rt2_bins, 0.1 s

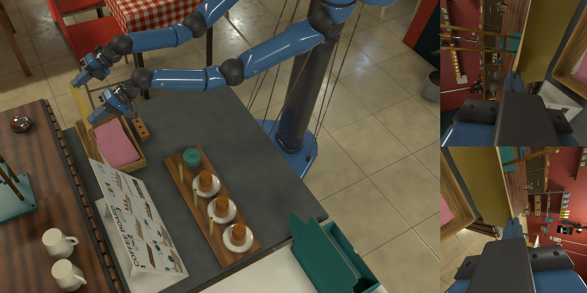R 903 -122 1095, 87 0 -49, 49 0 87, 2. L 902 74 1096, 88 0 -48, -48 0 -88, 2. Base. Camera 949 1028 2130, -30 -51 -81, -88 47 3

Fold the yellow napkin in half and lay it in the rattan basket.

0 128 128 125 128 128 128 255 128 128 125 128 128 128 255 128 128 128
